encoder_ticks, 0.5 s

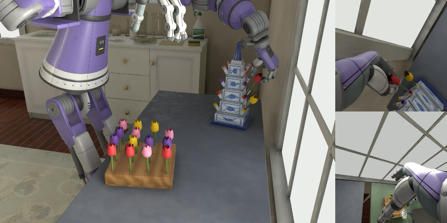R joints 105 64 -53 84 -115 92 -154, 538 -430 526, 0 0 -100, 97 -26 0, 96, tips 15 -12 123, 21 106 124, 4 106 125, -13 107 122. L joints 106 28 -107 63 70 -77 32, 594 258 256, -38 41 -83, -92 -7 39, 22, tips 15 -28 124, 24 -65 125, 6 -66 126, -10 -40 64. Torso joints 496. Base. Camera 836 -944 622, -43 81 -40, 88 47 1
3238,2774,1448,3000,741,3097,299,96,15,-12,123,21,106,124,4,106,125,-13,107,122,3257,2369,835,2764,2845,1178,2412,22,15,-28,124,24,-65,125,6,-66,126,-10,-40,64,496,0,0,2048

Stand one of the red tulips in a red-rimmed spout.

3238,2774,1448,3000,741,3097,299,96,15,-12,123,21,106,124,4,106,125,-13,107,122,3249,2378,833,2773,2837,1185,2418,19,16,-30,123,23,-64,125,6,-66,125,-10,-40,65,496,0,0,2048
